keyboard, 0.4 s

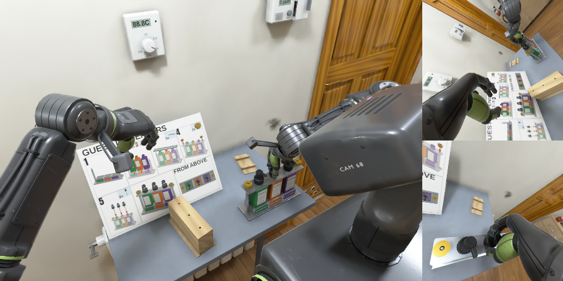R 181 578 634, -1 100 -1, 9 1 100, 24, tips 14 27 124, 24 65 125, 6 67 124, -10 43 56, -22 41 51. L -181 356 477, -21 90 37, -68 14 -72, 31, tips 15 -24 124, 24 -70 125, 6 -70 125, -10 -40 66, -21 -39 60. Base. Camera 1625, -2 58 82, 100 4 0

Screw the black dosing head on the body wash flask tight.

R> r3 e12 z7 thumb -4 -28 8 index 2 17 4 middle 1 15 4 L> a1
